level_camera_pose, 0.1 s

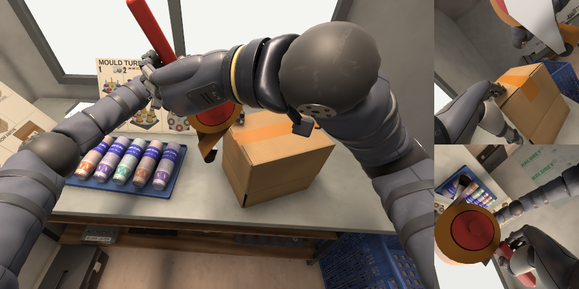R -65 145 307, -41 -2 91, -77 53 -34, 16, tips 17 33 124, 22 65 126, 3 62 125, -13 60 121, -27 58 109. L 18 398 468, 45 88 -14, -87 47 13, 96, tips 15 11 124, 21 -104 125, 4 -104 125, -12 -105 122, -28 -102 103. Base. Head 4 46. Camera 1390, 0 72 70, 100 0 0
R484536327459498591423553466016t500500500i500500500m500500500r500500500l500500500 L505600367545588486413547513096t500500500i500500500m500500500r500500500l500500500 B500500500 E500500

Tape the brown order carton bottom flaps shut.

R484536327459498591423554466001t490525489i499482494m501489495r500497499 L504603367541590486411543512085m500521502l500499500
